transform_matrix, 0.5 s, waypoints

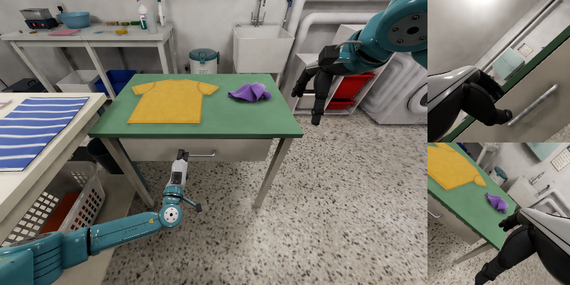R 522 -222 1068, 0 0 -100, 100 0 0, 96, tips 15 -12 123, 21 106 124, 4 106 125. L 580 111 773, 86 -2 -51, -51 3 -86, 34, tips 15 -22 124, 21 -71 125, 4 -72 125. Base. Head 0 46. Camera 180 0 1288, 70 0 -72, 0 -100 0
right matrix: 0.000 1.000 -0.001 0.522 1.000 0.000 0.002 -0.222 0.002 -0.001 -1.000 1.068; gripper: 0.096; thumb: 0.015 -0.012 0.123; index: 0.021 0.106 0.124; middle: 0.004 0.106 0.125
left matrix: -0.034 -0.512 0.858 0.580 -0.999 0.030 -0.022 0.111 -0.015 -0.858 -0.513 0.773; gripper: 0.034; thumb: 0.015 -0.022 0.124; index: 0.021 -0.071 0.125; middle: 0.004 -0.072 0.125
base: 0.000 0.000 0.000
head: 0.001 0.798

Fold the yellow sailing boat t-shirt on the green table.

right matrix: 0.001 1.000 -0.001 0.522 1.000 -0.001 0.001 -0.222 0.001 -0.001 -1.000 1.068
left matrix: -0.306 -0.830 0.467 0.554 -0.952 0.277 -0.133 0.196 -0.018 -0.485 -0.874 0.881; gripper: 0.035; index: 0.021 -0.072 0.125
